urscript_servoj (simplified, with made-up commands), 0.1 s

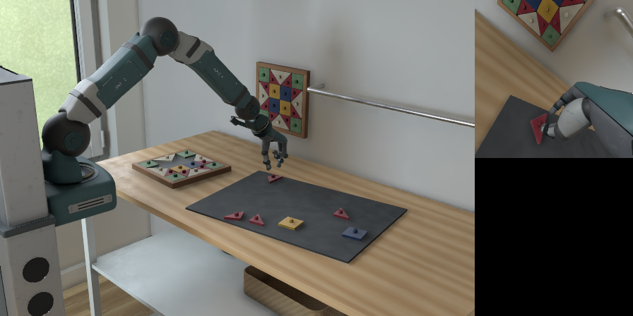R joints 6 44 92 7 0, 709 -52 58, 0 0 -100, 99 -10 0, 13, tips 15 27 125, 15 66 125, 7 44 74. Torso joints 572. Base. Camera -488 -1322 710, 60 73 -34, 77 -64 0
servoj([0.1031, 0.7690, 1.5998, 0.1265, 0.0007])
rq_move(221)
set_thumb([0.015, 0.027, 0.125])
set_index([0.015, 0.066, 0.125])
set_middle([0.007, 0.044, 0.074])
set_torso([0.572])
set_base([0.000, 0.000, 0.0000])

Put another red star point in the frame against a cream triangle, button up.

servoj([0.1041, 0.8025, 1.6010, 0.0917, -0.0003])
rq_move(227)
set_thumb([0.015, 0.031, 0.125])
set_index([0.015, 0.064, 0.125])
